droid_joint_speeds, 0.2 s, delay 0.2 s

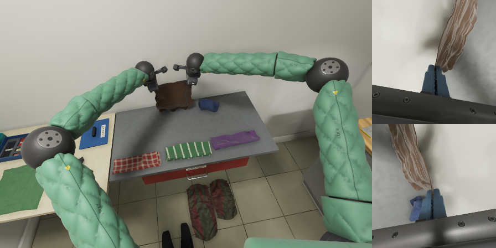R joints 119 24 -118 81 -87 58 -23, 1003 -69 990, 53 6 -85, 84 -18 51, 2. L joints 122 25 -125 77 -71 49 -48, 1026 115 990, 50 -18 -85, -86 4 -51, 2. Torso joints 461. Base. Camera 145 148 1645, 64 -13 -75, -28 -96 -7

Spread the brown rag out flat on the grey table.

[0.02, 0.05, -0.05, 0.20, -0.16, -0.07, 0.19, 1.00, 0.04, 0.07, -0.07, 0.22, -0.15, -0.13, 0.18, 1.00, 0.000, 0.000, 0.000, 0.00]
